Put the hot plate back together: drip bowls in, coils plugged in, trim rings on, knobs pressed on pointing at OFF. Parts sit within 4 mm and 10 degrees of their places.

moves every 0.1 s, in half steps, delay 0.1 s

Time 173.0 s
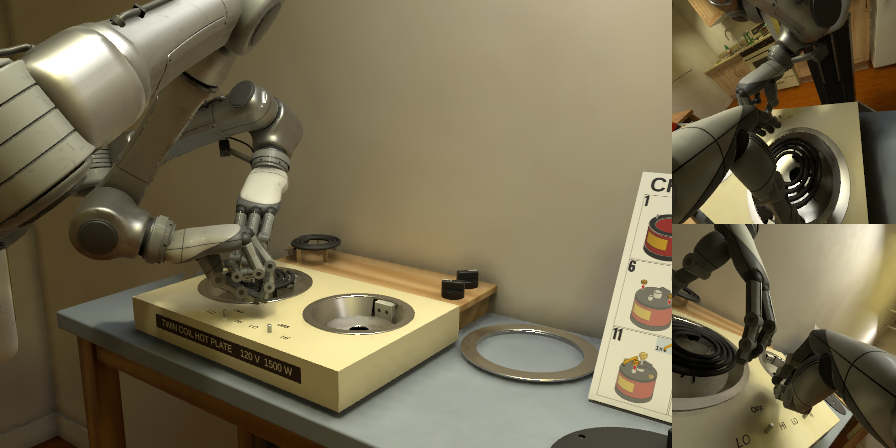C514 R471579472552585509583447515000t517539632i525554636m506552634r489546562e468481455 L463575507489599498502502600104t508521627i525376629m506377629r489375624e389542542

Rt504523491i497488494m499489494 L527484544500450500500t500496502i500506503m500505503r500506503
Rt505523491m499489494 L531492547499446498500t500501500i500502501m500501500e474492511
Rt503514495i498493497m500494497r500501498 L529494548501444497500t499492502i500508502m500504500
Rt501504499i498497499m501500501r500501497 L530494550501444497500t499506497i500501501m500502501
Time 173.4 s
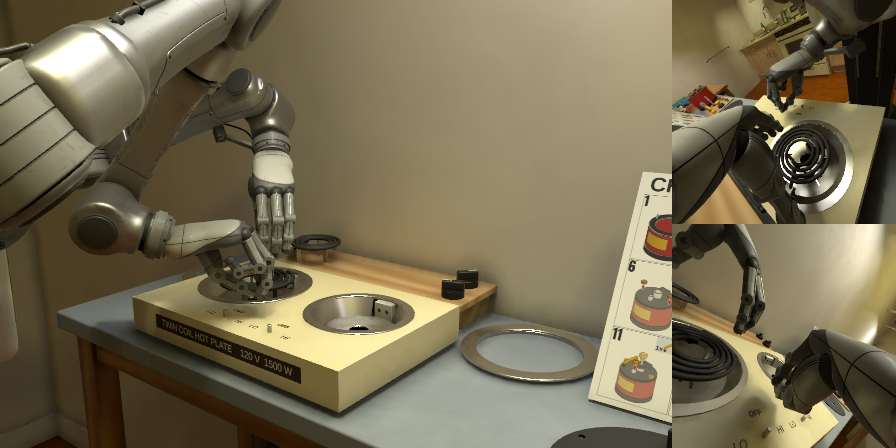C514 R471578472552585509583447515000t518544630i526551634m506547631r489545565e468480455 L470571517490599493464503593104t508517630i525384633m506382632r489383629e383538545

Rt499495502i499501501m500504503 L530496550501444497500t500503498
Rt498491502i500503501m500506503r500501497 L532498549502444499500t500502499m500500501
Rr500501500 L532500549502444499500t500493503i500502500
Rt499495501i500501500r500499502 L531500547501444497500t500478505i500512503m500505501
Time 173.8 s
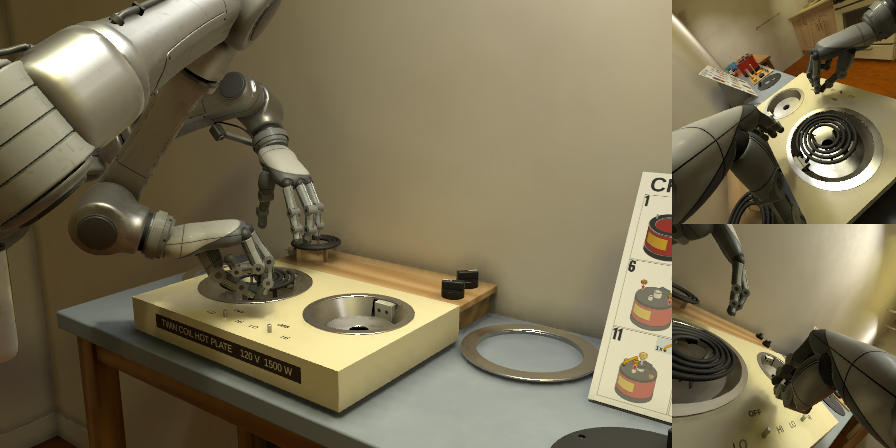C514 R471578472552585509583447515000t517538632i526553635m506551634r489546561e469480455 L476570528494599490430502571104t508517629i525385634m506385634r489384629e379538546

Rt503517494i497491496m499492495r500499504 L529500548501444497500t500500501i500499499m500499500
Rt507532486i495484492m498485491r500499502 L529502548501444497500t500501500i500497499m500499500
Rt506530486i495485492m499486491 L530504545502446499500t499508499i500493498
Rt504521490i497488494m499492495r500501497 L528506542502450499500
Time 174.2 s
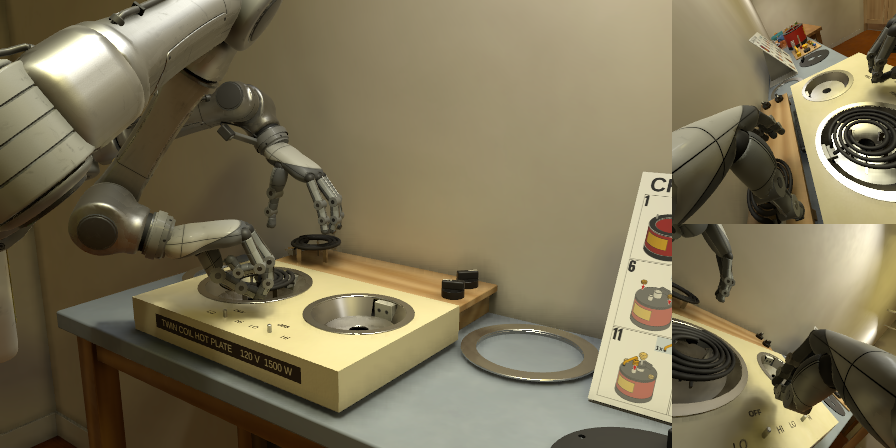C514 R471578472552585509583447515000t518545630i524552634m506546631r489545564e469480455 L483571539499599488407503537104t509512632i525386634m506385634r489384629e376538547

Rt502511495i498490496m499498499 L525506537503454498500t500501500
Rt500502499i497496498m500504503r500501497 L517508525503466498500
Rt499493501i498501500m500507504r500501497 L510510513502480499500
Rt498488503i500502501m501509505 L505506504
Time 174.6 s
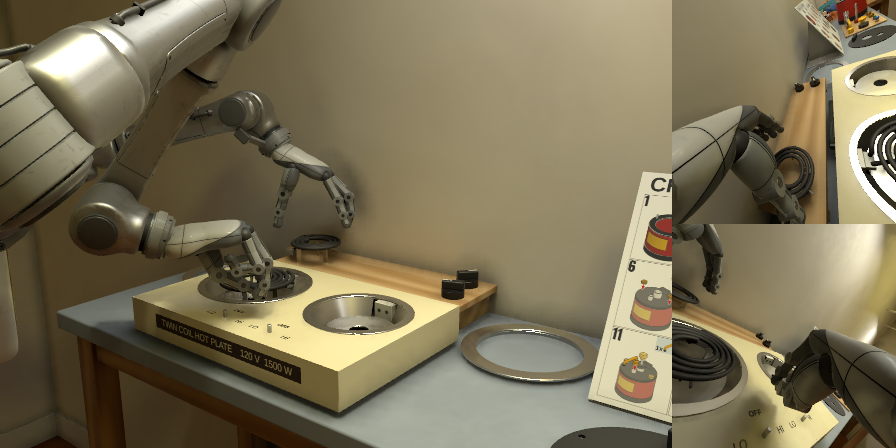C514 R471578472552585509583447515000t518546630i526553635m505544630r489546561e469480455 L487572546502599489401503510104t508513632i525384633m506385634r489384629e376539547

Rr500500501 L502500499502498499500
Rr500499504 L501498497
Rt501507498i498495498m500498499r500498505
Rt506527489i496486493m499488493 L500500496
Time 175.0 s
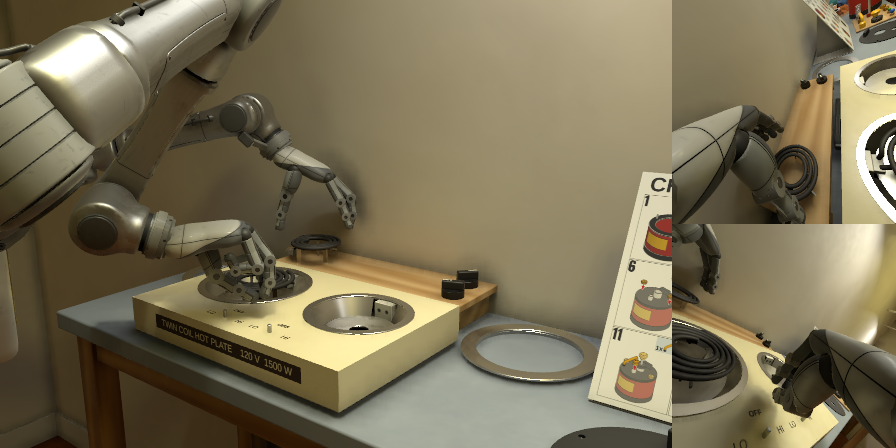C514 R471578472552585509583447515003t516535632i526555636m506553634r489546562e469480455 L488573547503599490400504506104t508513632i525384633m506385634r489384629e376540546

Rt509541478i494479488m498481487r500500501 L500508496e502500499
Rt507531483i495484491m498485490r500501497 L500518496
Rt504520490i495488494m498493495r500501497 L498524497
Rt502508495i497489495m500504503 L500526496
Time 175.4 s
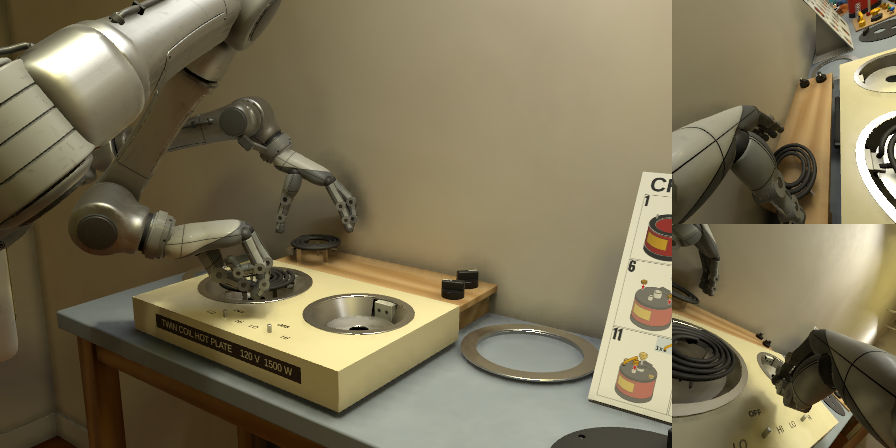C514 R471578472552585509583447515000t519549628i525554635m505539626r489546563e468480455 L488575547503599490400504507104t508513632i525384633m506385634r489384629e376540546

Rt500501498i498493497m501509506r500501497 L501524497
Rt499493502i498498500m501511507 L501522497
Rt497485504i500502502m500513508 L499514498
Ri501502501m501510505r500500501 L499506498
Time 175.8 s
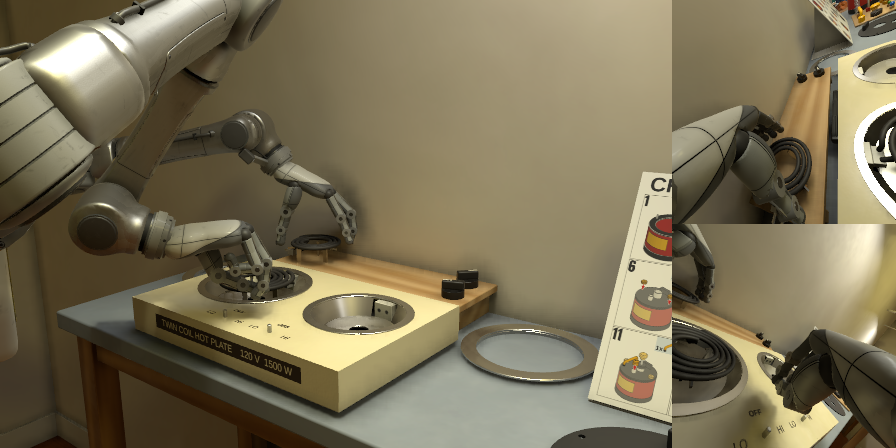C514 R471578472552585509583447515000t518547628i526554635m505544629r489547559e468480455 L488581547503599490400504507104t508513632i525384633m506385634r489384629e375543546

Rr500499503
Rt501506498i499496498m500497498r500498505
Rt506528489i496488494m499487493 Lt500497501i500502501m500502501r500501501
Rt509542478i494481489m498480487r500500501 Lt501494502i500506502m500505501r500505502
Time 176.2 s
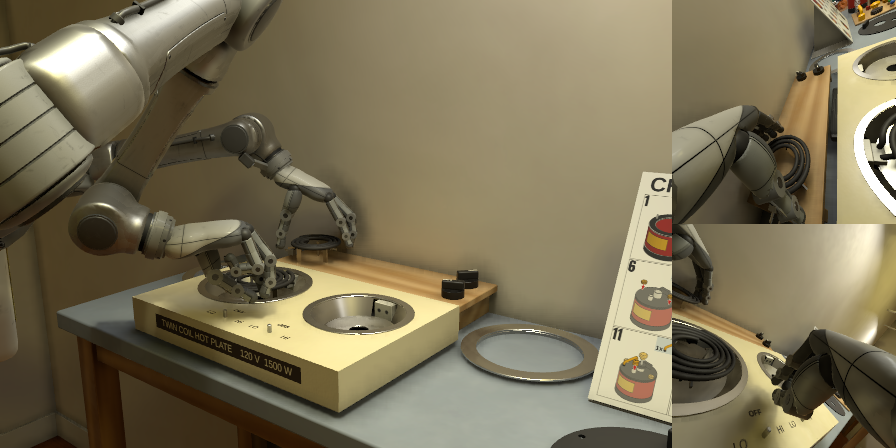C514 R471578472552585509583447515000t517538631i525550634m506551633r489545563e468480455 L488582547503599490400504507104t508513632i525384633m506385634r489384629e375544546

Rt507534481i495486491m498485490r500501497 Lt501491502i500509502m500509501r500508502
Rt505524487i496489493m499493495r500501497 Lt501490501i500511501m500510501r500510501
Rt502511494i497490495m500504503r500501497 Lt500501500i500506501m500506501r500511500
Rt500502498i498494497m501509506r500501497 Lt499505498i500500501m500501500r500505500
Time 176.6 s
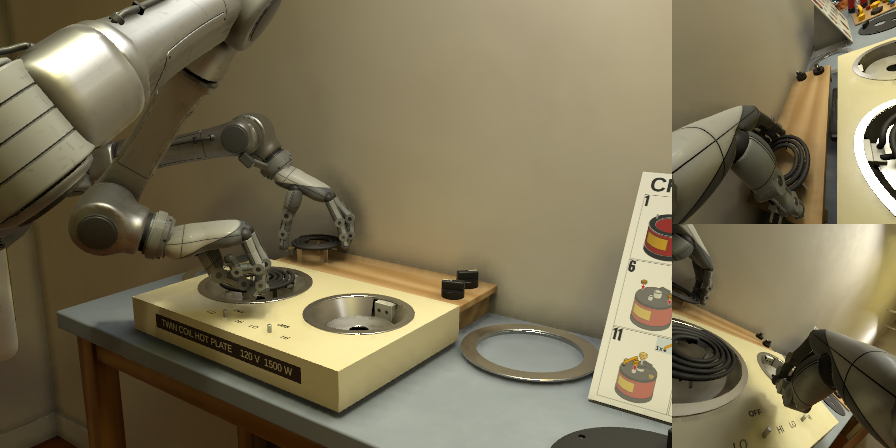C514 R471578472552585509583447515000t519549628i527553635m505538625r489546561e468480455 L488582547503599490400504507097t509506633i525394635m506392635r489393631e375544546

Rt499493501i499498500m500511507 Lt499489502i500506501m500504500
Rt497486503i501502501m500512507r500501498 Lt501471503i499514502m500506500r500502500
Rt497486504i501503502m501510506r500500501 Lt500465502i499519501m500511500r500505501
Ri500502501r500499503 Lt500468502r500507501
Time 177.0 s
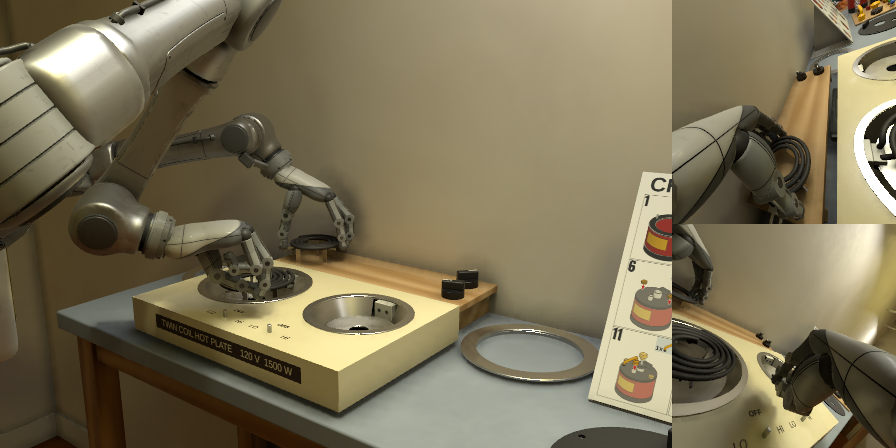C514 R471578472552585509583447515000t518541629i527555636m506548632r489547558e468480455 L488582547503599490400504507095t509506633i525396636m506393635r489396631e375544546

Rt501505499i498496499m500498499r500498505 Lt500464503i499523500m500517500
Rt505527489i495485493m499488492r500498505 Lt500464503
Rt509542477i493477487m498480486r500500502 Lt500463503i498521500m500515500r500506500
Rt507534481i494482489m498484489r500501499 Lt501461503i498519500r500505500
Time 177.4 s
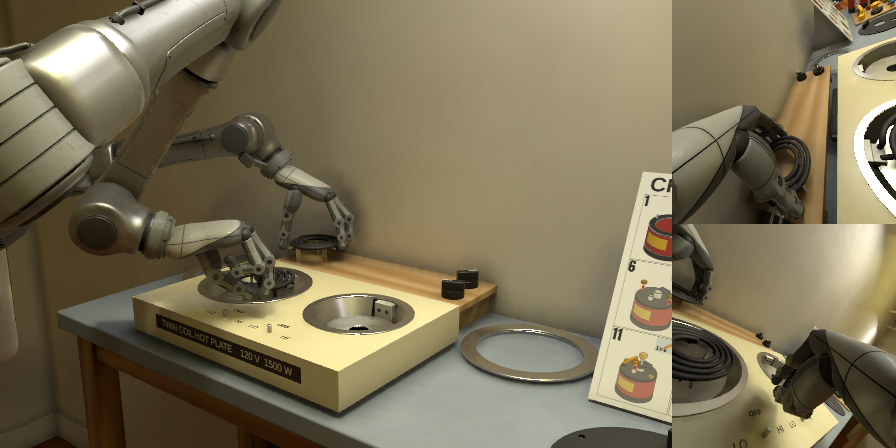C514 R471578472552585509583447515000t518542629i525551635m506549632r489545563e468480455 L488581547503599490400504507094t509508634i526399636m506395635r489397632e375544546

Rt505522488i495486492m499493495r500501497 Lt501461502m500513499
Rt502511493i497487494m500504503r500501497 L500492496t501461502
Rt501503497i498491496m501509506r500501497 L500482496t500462502r500506500
Rt499495501i499495499m501510507 L501468497t500462502i498521500
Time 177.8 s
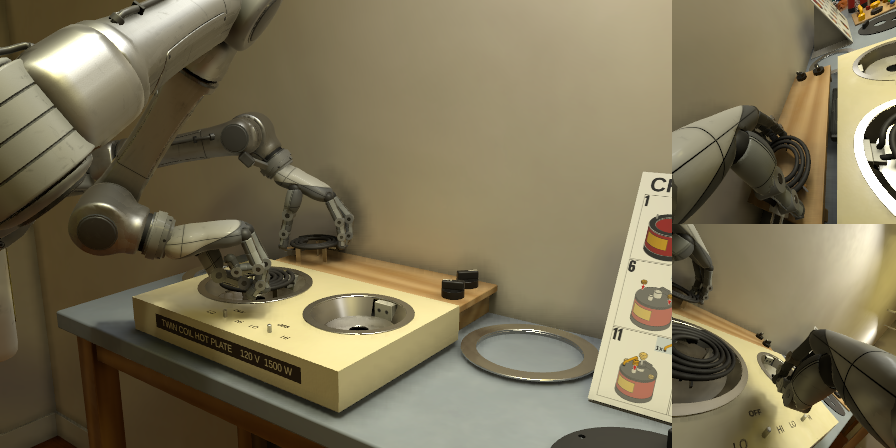C514 R471578472552585509583447515000t519550627i526555635m504538625r489546561e468480455 L488581547503599490400503507094t509507634i526398636m506395635r489397631e375544546

Rt498488504i498501502m502512508r500501498 L501458497t500463502
Rt497484504i500503501m501512507 L500456496500500500500t500463503m500514500
Rr500499502 L500464496t500463503r500507501
Ri500501500r500498504 L501478497t500462503
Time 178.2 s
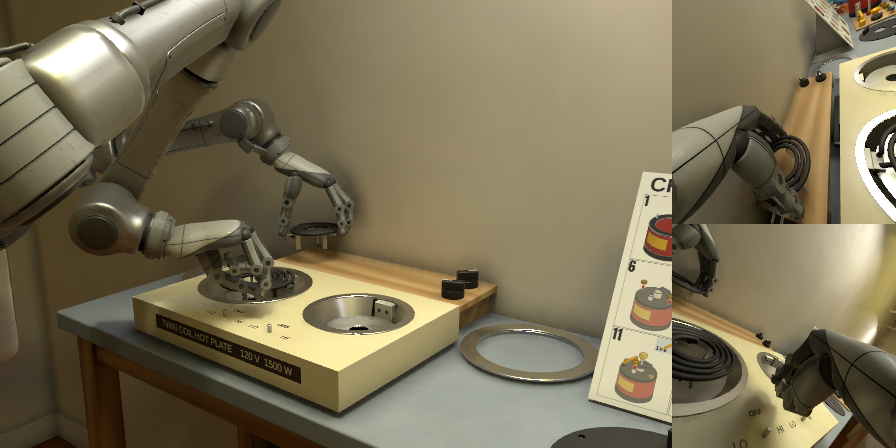C514 R471578472552585509583447515000t517539630i526553635m506550633r489547558e468480455 L488573546503599490400504506095t509508634i525399636m506395635r489397631e376540547

Rt501507498i499498499m500497498r500498505 L499490498t500462503i498520501
Rt505528490i497489495m499487493r500499504 Lt500462503r500506500
Rt509542478i495483489m498480486r500500501 Lt500462503r500505500
Rt507533483i495487492m498486491r500501497 Lt500462503
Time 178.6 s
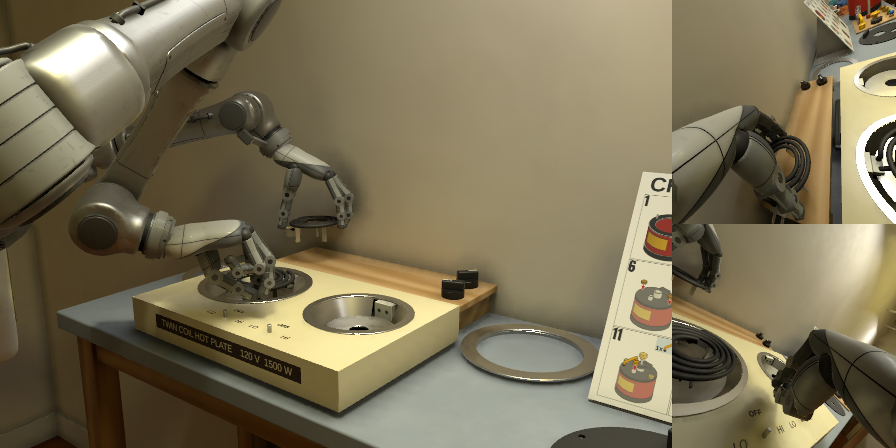C514 R471578472552585509583447515000t518542629i526548633m506547631r489545564e468480455 L488572547503599490400504507095t509508634i525399636m506395635r489397631e376539547

Rt505522489i496491494m499494496r500501497 L501496495t500462503i498520500r500506501
Rt502509495i497490495m500505504r500501497 L502492485500506500500t500462503
Rt500500499i497495498m501509506r500501497 L505486469500516500500t500462503
Rt498492502i497501501m501510506 L509484441500532500500t500462503r501505500
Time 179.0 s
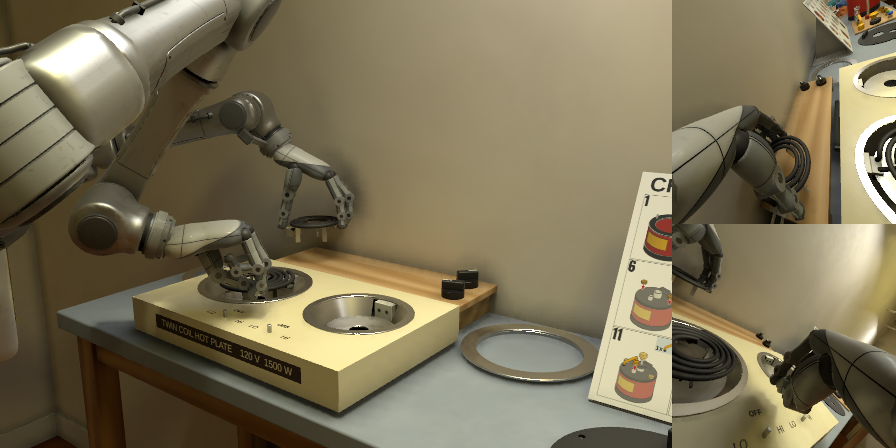C514 R471578472552585509583447515000t519550627i529552634m505539626r489546561e468480455 L488571546503599489400504508095t509508634i525399636m506395635r489397632e376539547

Rt497484504i500503502m501512507r500501498 L515484416500546500500t500462503
Rr500500501 L517488401500554500500t500463503
Rr500499503 L519490393499560498500t500463503m501513500
Rt501505499i498495498m500498499r500498505 L518494391499562498500t500462503
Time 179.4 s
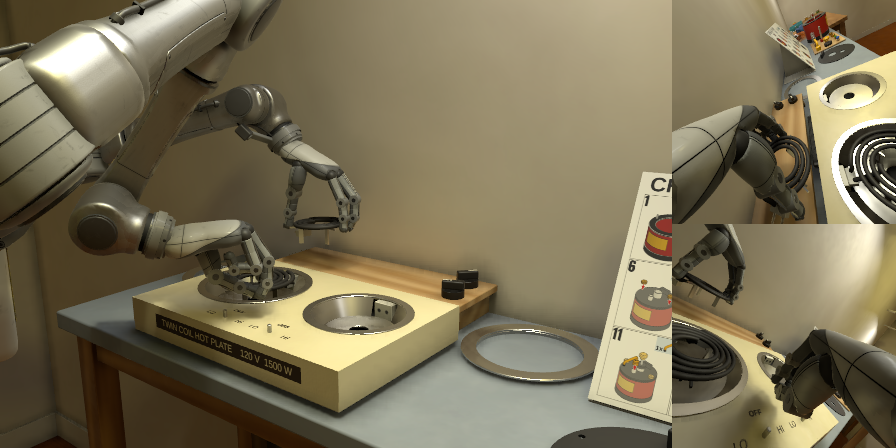C514 R471578472552585509583447515000t517538630i527556636m506551633r489547558e468480455 L491569530500599489407504538095t509508634i525399636m506395635r489397631e383538545

Rt505527490i495486493m499488492r500498504 L519496393500562500500t500462503
Rt509541478i493478487m498480486r500499502 L519498393498560501500t500463503
Rt507535480i494483489r500501499 L520498390498560501500t500463503
Rt505522488i495485492m499493495r500501497 L519500393498560501500t500463503
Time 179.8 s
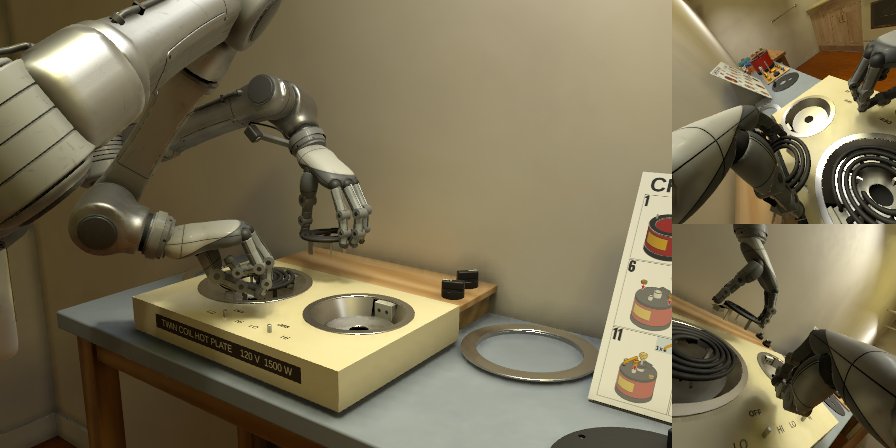C514 R471578472552585509583447515000t519549627i525553634m505540626r489545563e468480455 L495569505495599490437505578095t509508634i525399636m507395635r489397631e402538537

Rt503512493i497487494m500504503 L519500393500562500500t500463503r500506501e585492444
Rt501504497i498490497m501509507r500501497 L520502394499560498500t500463503e588488437
Rt499496500i499495499m501510507 L519506397498558501500t500463503e586488429
Rt498488503i499500501m502512508r500501498 L517508408498552501500t500463503r500505500e579488429
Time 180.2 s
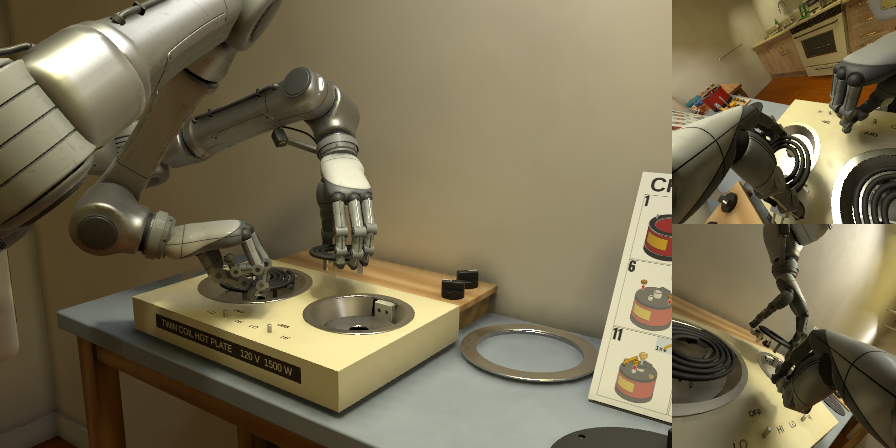C514 R471578472552585509583447515000t519549627i527554635m505540627r489546560e468480455 L499570483491599492478506597095t509508634i525399636m507395635r489397632e420536524

Rt497484504i500503501m501512507r500501499 L514508423500542500500t500463503
Ri501503501r500500502 L509508450500528500500t500463503
Ri500501500r500498504 L504510472500516500500t500463503
Rt501507498i499497498m500497498r500498505 L500504488t500463503
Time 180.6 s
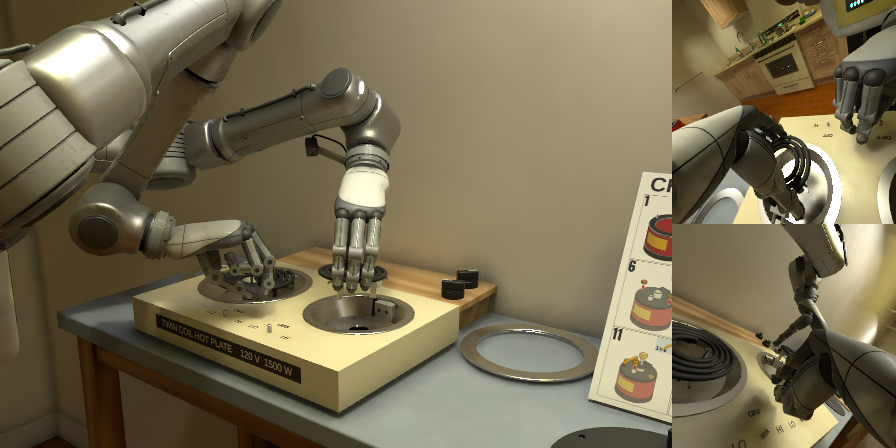C514 R472578472552585509583447515003t516534631i526554636m506552634r489547559e468480455 L502572469489599494506506600095t509508634i525399636m507395635r489397631e429535514

Rt506528490i496487494m499488493 L498500497t500463503r500506500
Rt509542479i494481489m498481487r500500501 Lt500463503
Rt507533482i495487491m498486490r500501497 Lt500463503
Rt505523488i496490494m499493495r500501497 Lt500464503i497521500
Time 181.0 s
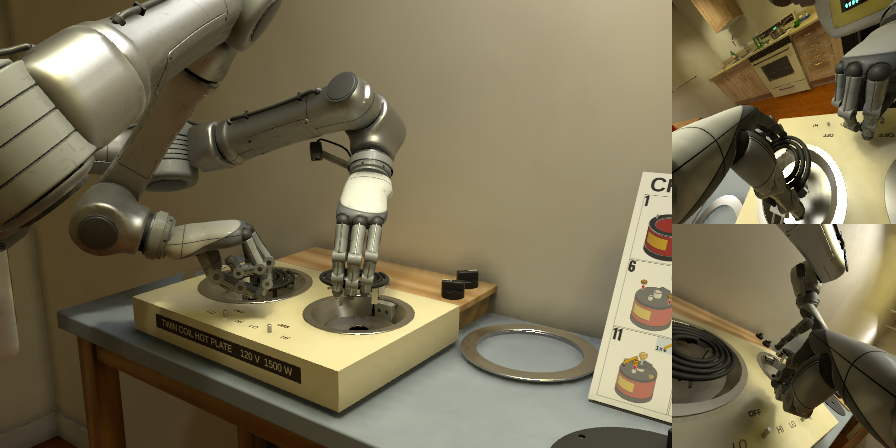C514 R472578472552585509583447515000t518543629i526549634m506545630r489545563e468480455 L502573468489599494507506600095t509508634i525399636m507395635r489397631e430535513

Rt502510494i497490495m500504503 Lt500464503
Rt500501498i497495498m501508506r500501497 Lt500464503
Rt499493502i497500501m501510507 L497496499t500464503r501506501
Rt497485504i499503502m501512507 Lt500464503
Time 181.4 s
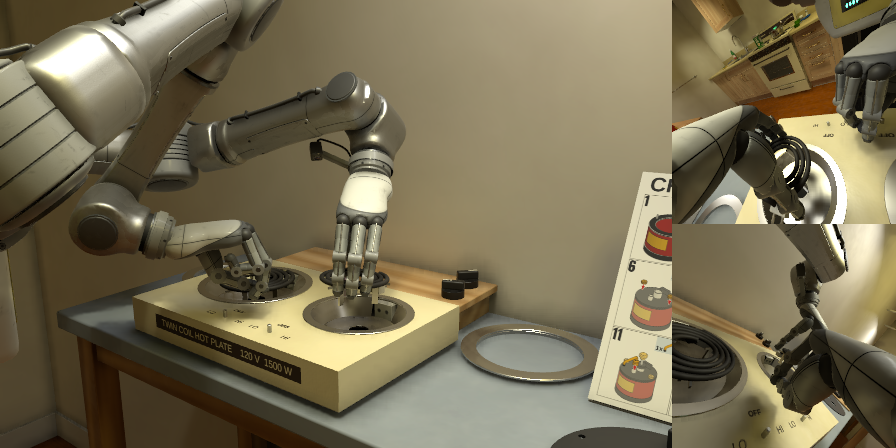C514 R472578472552585509583447515000t519548627i527553635m505542628r489547559e468480455 L502573468489599494507506600095t509508634i525399636m507395635r489398631e429535513

Rt497485504i501503501r500500501 Lt500464503
Rr500499503 Lt500464503r500505500
Rt499497501i500501500m500502501r500498505 Lt500464503m500513500
Rt504520494i497492496m499491495r500498505 Lt500464503
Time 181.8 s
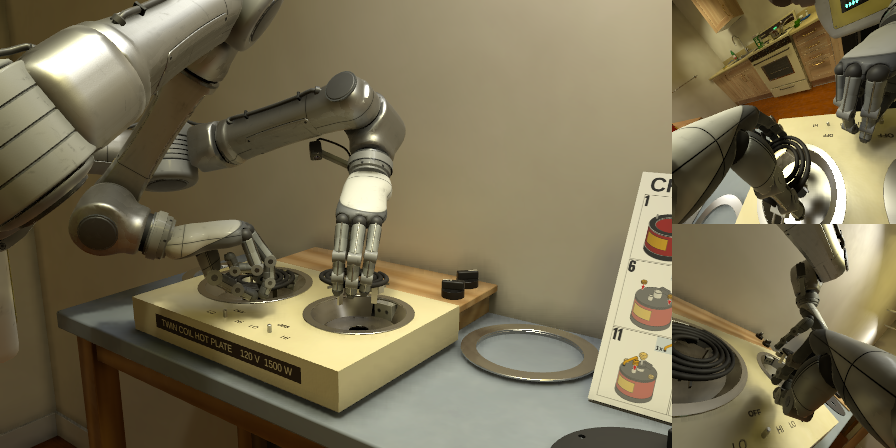C514 R472578472552585509583447515002t516534630i526553635m507552634r489547559e468480455 L502573468489599494507506600095t509508634i525399636m507395635r489397631e429535514

R499500498500496500500t508538483i495484491m498483489r500499502 L497502499t500464503r501506501
R498506497500488500500t508539478i495483489m498482487r500501499 L496512498501500497500t500464503
R500512496500482500500t506529484i496486491m498489492r500501497 L495522496t500464503
R500516496500478500500t504517491i498487493m500499500 L495530496501500497500t500465503r500505500
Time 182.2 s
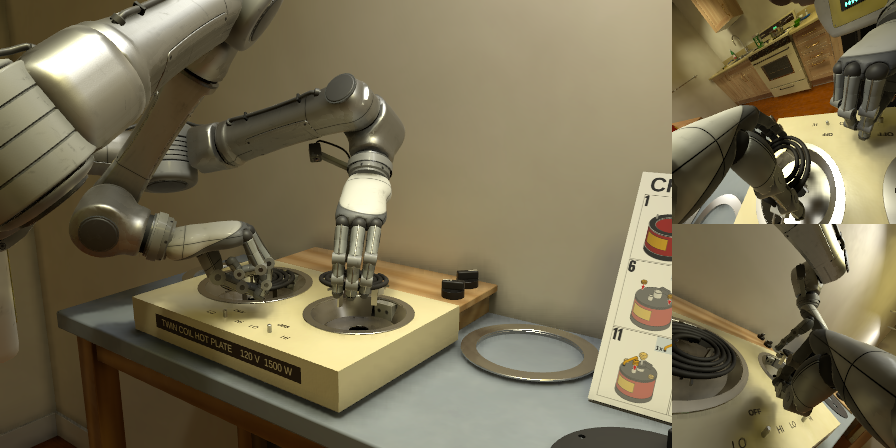C514 R472579472552585511583447518000t519547628i524553635m505541627r489545563e468480455 L502574468489599495507506600095t509508634i525399636m506395635r489398632e429536514

R498518497500478500500t501507496i499490496m501507506r500501497 L498532497t499465503
R498518497500482500500t500499500i499495499m501509507 L499530498t500464503
R498516497500490500500t498491502i498501501m501511506r500501498 L497524499t499464503
R499512498t497484504i499504501m501513507r500501498 L497516499t499464503
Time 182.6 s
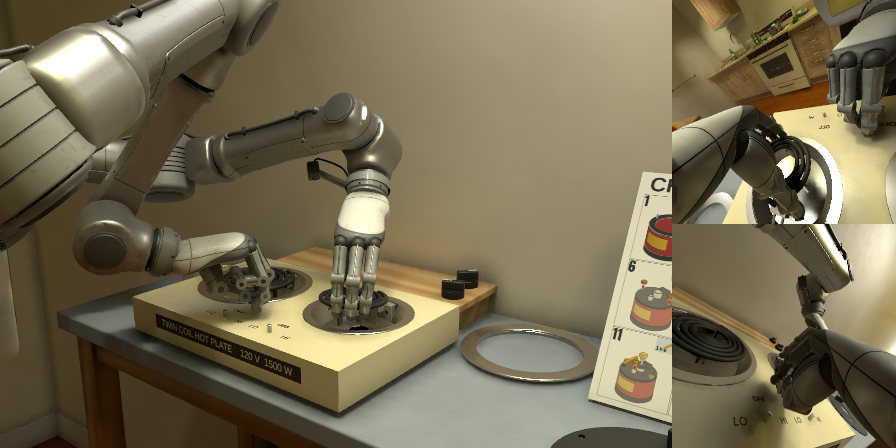C514 R472583472549585519579447532000t519547627i527553635m505541628r489547559e467482456 L502582468490599495507506600095t509509633i525399636m506396635r489398631e428541513

R499508498i500503501r500500501 L499506498t499464503
Rt498489503i500502501r500499504 Lt499464503
Rt499495503i499497500m500500501r500498506 Lt499464503
R499502498500498500500t499496503i498495498m500498499r500498505 Lt499464503
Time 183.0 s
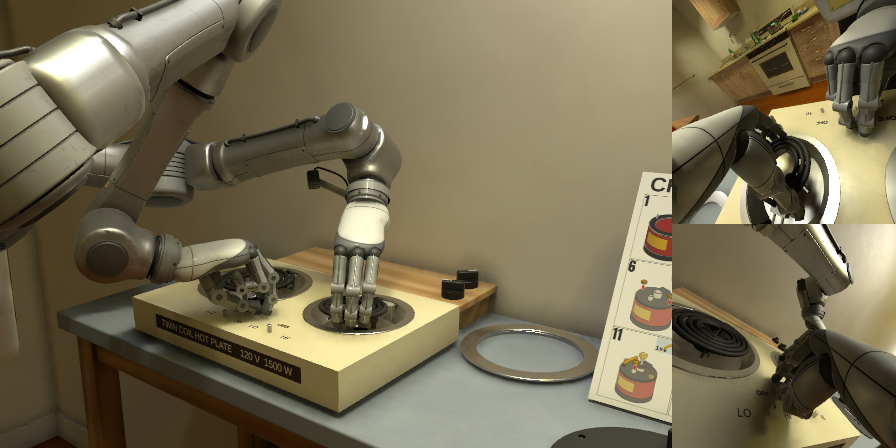C514 R472584472550585520578447532000t518543628i527557636m506553634r489547560e467483457 L502584468490599495507506600095t509509633i525399636m506396635r489398631e428542513

Rt499498503i499495498m500497498r500498504 Lt499465503
R501502497500500500500t500499502i499497498 Lt499465503
Rt500500502i499496499m500498499 Lt499465503
Rt500501501i498496498m500497499 Lt499465503
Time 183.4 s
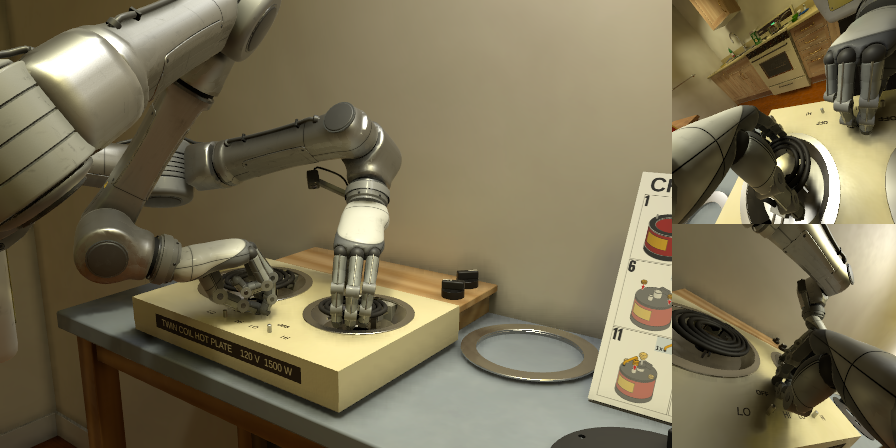C514 R471584472549585520578447532000t518544629i526553635m506551633r489544566e467483457 L502584468491599495507506600095t509509633i525399636m506396635r489398631e428542513

Rt500502501i498495498 Lt499465503
Rt500502500m500496498 Lt499465503
Rt501503499i498494497m499496497 Lt499465503
Rt501504499m499495497 L500498500t499465503
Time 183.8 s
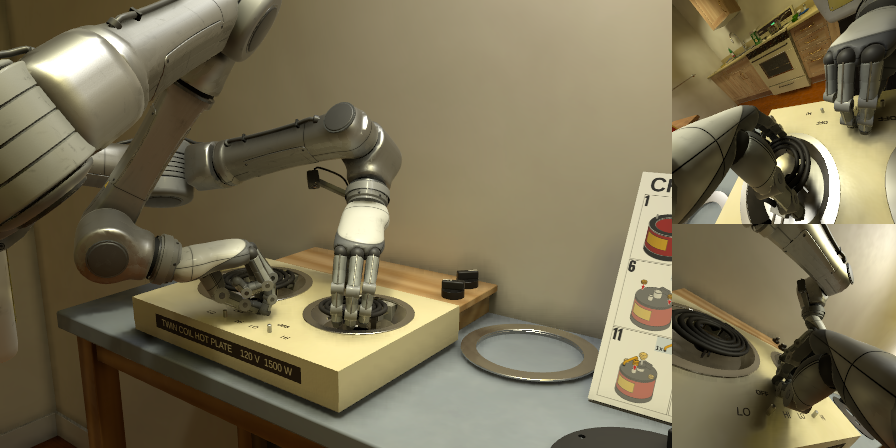C514 R471584472549585520578447532000t518546630i525554635m507551634r489544566e467483457 L502584468490599495507506600095t509509633i525399636m506396635r489398631e428542513

Rt501503499m499496497 Lt499465503r501505500
R499502498t499498502i499492498m500495500 Lt499465503
Rt499493503i500494499m500497501 Lt499465503
R499498498r500500501 Lt499465503r500506501
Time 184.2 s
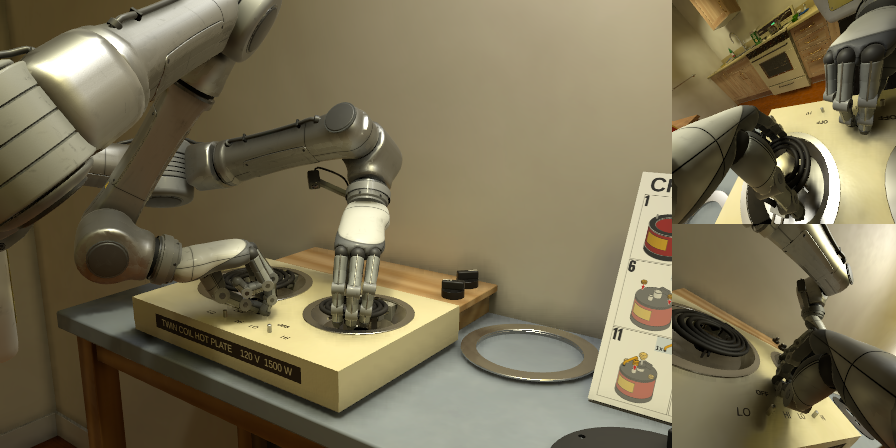C514 R472584472550584520578446532000t518546630i526553635m506550634r489544566e467483457 L502584468490599495507506600095t509509633i525399636m506396635r489398631e428542513

Rt499495502i498495498 Lt499465503
Rt498497502i498498499m500502499r500500502 Lt499465503
Rt499498502r500500501 Lt499465503r501505500
Rt499499501i498497498m500501498 Lt499465503
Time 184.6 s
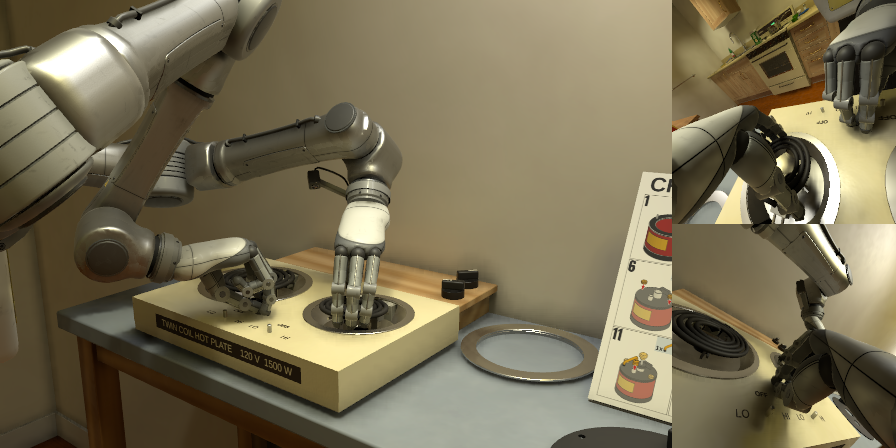C514 R472584472549585520578447532000t518544631i526553635m506550635r489544568e467483457 L502584468490599495507506600095t509509633i525399636m506396635r489398632e428542513

Rt499500500m500499498 Lt498465503
Rt499500500i498495498m500497498r500500499 Lt498465503
Rt500501500 L502496499t498465503
Rt499493502i500498499m500501500r500500497 L503496501t498465503
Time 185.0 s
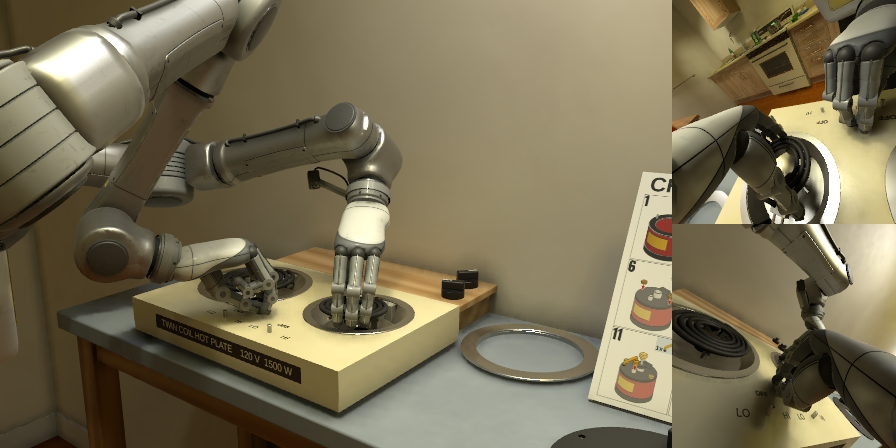C514 R472584472549585520578447532000t518546631i526554635m506551633r489544567e467483457 L502584468490599495507506600095t509509633i525399636m506396635r489398631e428542513

Rt500502499i498494497m500497498r500501497 L505498504502500499500t498466503
Rt499495501i499497499m500499500r500501497 L505498509t498466503
Rt501504498i498493497m500495497r500501498 L505498509t498466503
Rt499497501i499497499m500499500r500501497 L505500504503500498500t498466503
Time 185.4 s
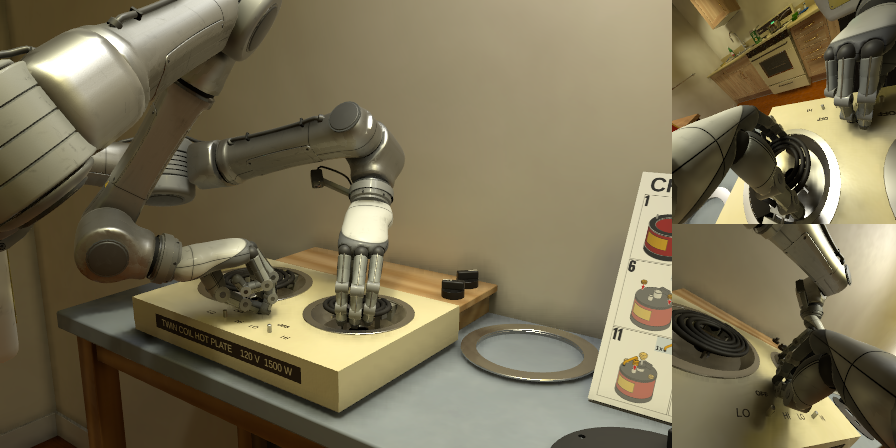C514 R472584472549585520578447532000t518545630i525554635m506551634r489545564e467483457 L503584470491599495507505600095t509509633i525399636m506396635r489398631e429541513

Rt501506498i498492497m499495497 L501502502507500496500t498466503
Rt500499501i499496499m499499500r500501497 L499502498508500493500t498466503
Rt498491503i501500500m500502501r500501497 L499502498506500494500t498466503
Ri500501500r500501500 Lt498466503
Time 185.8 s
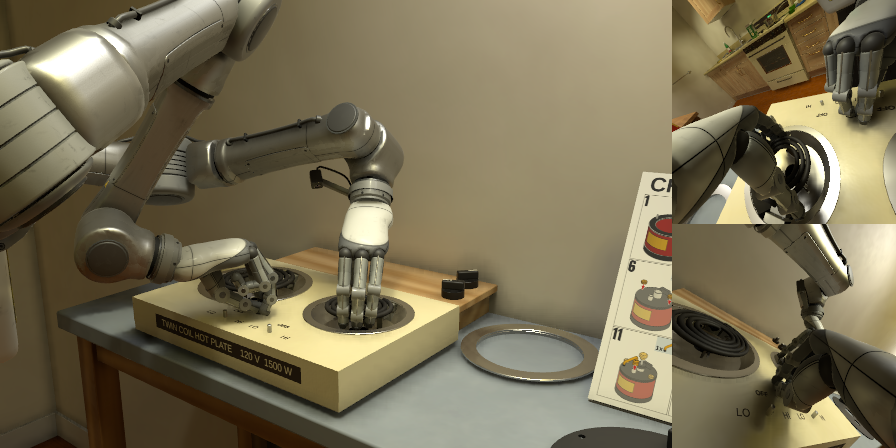C514 R472584472549585520578447532000t518545630i526554635m506550633r489546561e467483457 L504584470494600499507501600095t509509633i525399636m506396635r489398631e428541513

Rt500498500i499496498m500498499r500499503 Lt498466503
Rt502511495i496489495m499491495r500498504 Lt498466503
Rt503513494m499491494 Lt498466503
R499506498t502510496i497492496m500494496r500500499 L502500503t498466503i498521501
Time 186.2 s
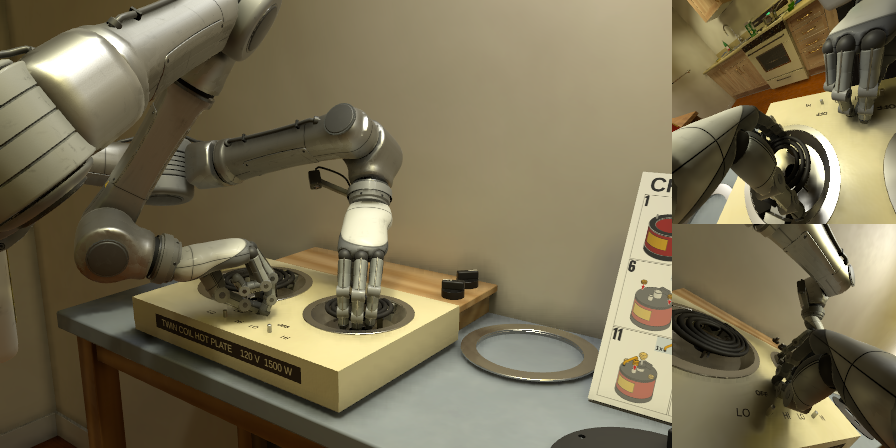C514 R472584472549585520578447532000t518546629i525553635m504547631r489545563e467483457 L504585470494600500507501600095t509509633i525399636m506396635r489398631e428541513

R498516497t500501500i498492498m501497500r500501497 L505500509t498466503
R494524494t498491503i500496500m502501504 L512500516t498467503i498522500
R494530494t498491503i499495499r500501499 L518502522t498468503i497524500
R498534497t498492503m501499502r500499503 L523506526t498469502i497526500m500516499
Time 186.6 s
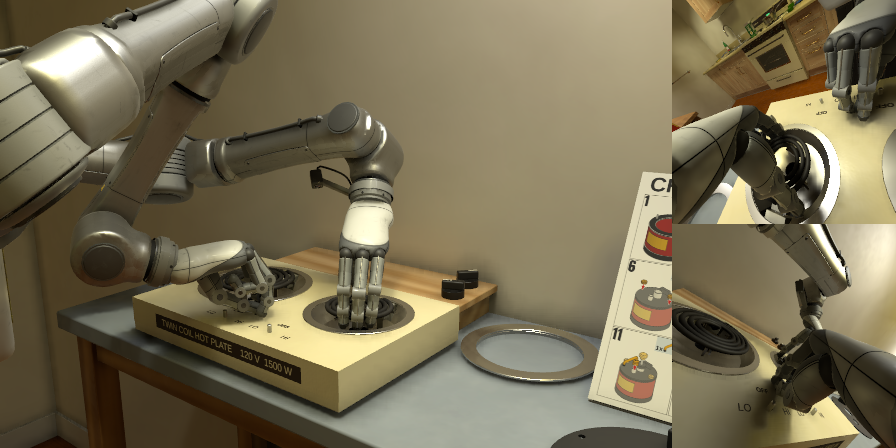C514 R470584471551584520577445532000t518546629i527554636m506551633r489546560e466485458 L505584471494600499508501600095t509505634i526395635m507393635r490395631e429541512

R502536499i498495498r500499505 L524508528t501464502i498524501m499516500r499506501
R504534500i498494498r500499505 L524508528t501465501i497525501
Rt498492503r500499504 Lt500466501m499518500r498507502
R508534502 L512502516t500468500r499507502
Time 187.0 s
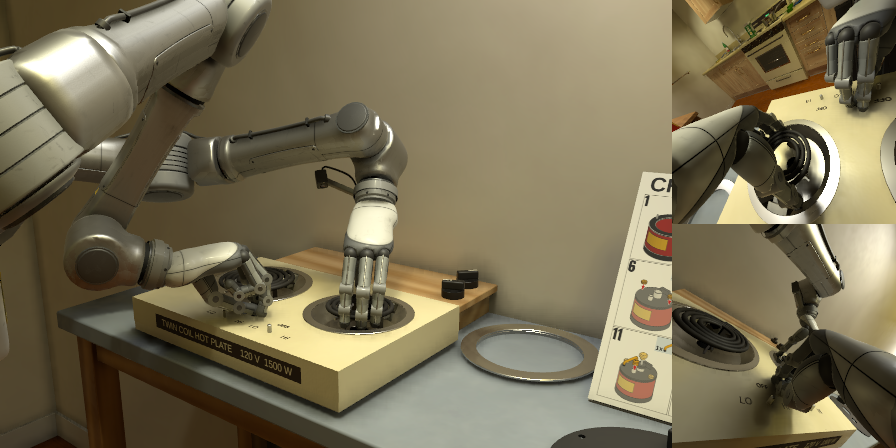C514 R470585470551583521577445531000t518547629i527554636m507554634r489545566e466486458 L506585473494600500508501600094t510499636i531389633m507388635r489391631e431540510

R510534505t498493504i498493498 L502500503t500470501
R511528507 L494500494t500470501r501506501
R512520509 L489498486t500468501i494528503
R512512509 L485496483t501464501i495524502m500516500r502503500
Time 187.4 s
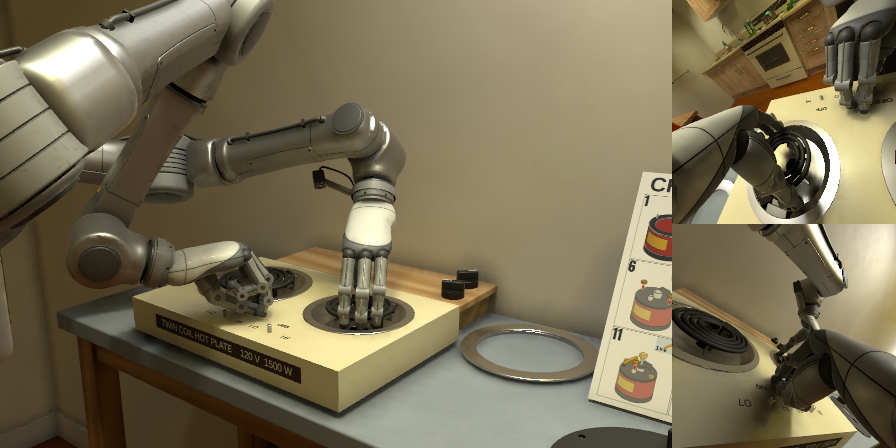C514 R471584471550584520578446532000t518547630i527554636m507550633r489544567e466484457 L505585472495600501507500600095t510504635i529394635m506393636r487394632e429541512

R507504508 L486496485t501464501m501513499r501503500
R504500502 L489496486t501462502i497519501
L490496487t501462502r500504500
R499502498t498495502i497496499m500500499r500500501 Lt501461502r500504500
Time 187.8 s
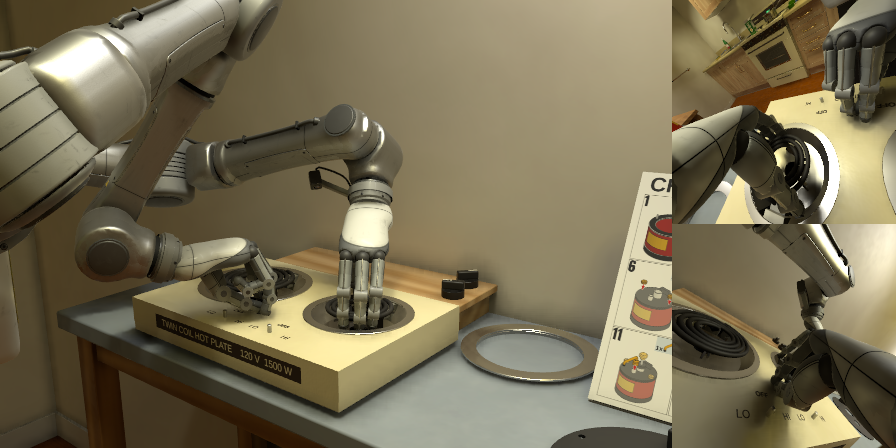C514 R472584472549585520578447532000t518545631i527553635m507550635r489544567e467483457 L504585471495600501506500600094t509507634i526398635m505396636r488396631e428542513

Rt498496501i497498498m500501498 Lt501461502i499517501
Rt499498501 Lt501460502r500504500
Rt499499501i498496498m499499499r500500499 L493498492t500480503i500508501m501505500r500502500
Rt499500500m499498499 L496498498t500499500i500499500m500499500r500499500
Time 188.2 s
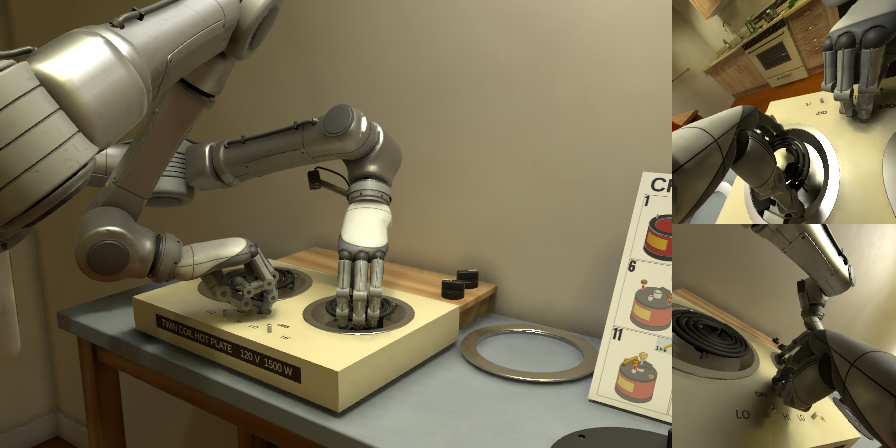C514 R472584472549585520578447532000t518545631i525553635m507551633r489544568e467483457 L504585471495600501506500600094t509508634i526399635m505396636r487397631e428542514

Rt499501500i499495498 L498498501t500500499
Rt499499501i499496498m500499499r500501497 Li500499500m500499500r500498500
Rt498492503i500500499m501502501 L499496498t500500499i500499500m500499500
Rt498492502 L499494498
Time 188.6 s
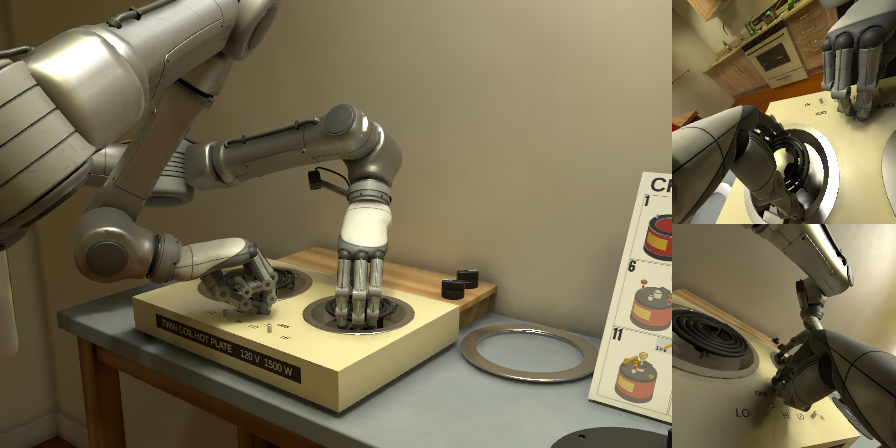C514 R471584472549585520578447532000t518545631i525553635m506551633r489544566e467483457 L504585471494600500507500600098t509509632i526397635m505394636r487395631e428542513

Rt498491502i500501500 L499492498t500498501i500501500m500502500r500501500
Rt501505497i498494497m499494497r500500501 L499490498t500502500i500498500m500499500r500497500
Rt501506497i498493497m499494496 L499488498t500503499i500497500m500498500
Rt501507496i499493496m499494496 L498486501m500497500
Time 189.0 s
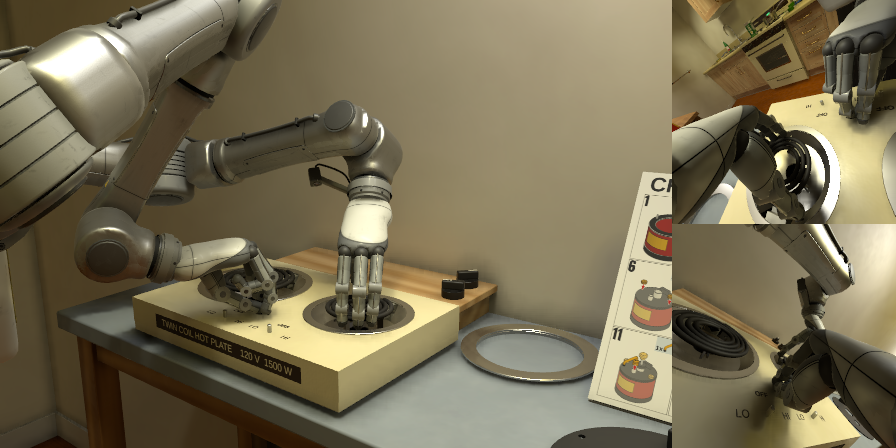C514 R472584472549585520578447532000t518545630i525553635m506550633r489545565e467483457 L504583471494600500507501600100t509510632i527395635m505393636r487393631e428541513

Rt500499500i500498499m500499499r500501497 L497490499i499498500m500497500r501498500
Rt498491503i501503501m500504502 Li499495500m501496500r501495500
Rt498490503i500504501 L499498498i499494499r501495500
Ri501504501r500499500 Lm501497499
